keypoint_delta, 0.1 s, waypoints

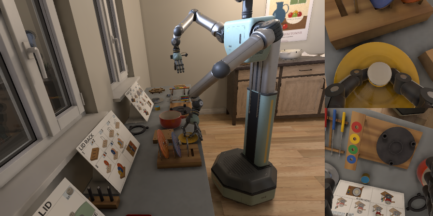R 104 310 1622, 0 100 0, 24 0 -97, 126, tips 0 -75 145, 23 74 147, 0 74 147, -23 74 147. L 103 640 1057, -40 69 -60, -86 -5 51, 14, tips 0 20 144, 23 -89 140, 0 -12 146, -23 -88 140. Base. Camera 686, -4 37 93, 99 11 0

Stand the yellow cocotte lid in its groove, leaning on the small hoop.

R501500499499499501499500501 L505465490506504502484509521t500485494i500503502m500522488r500506503 B500500500
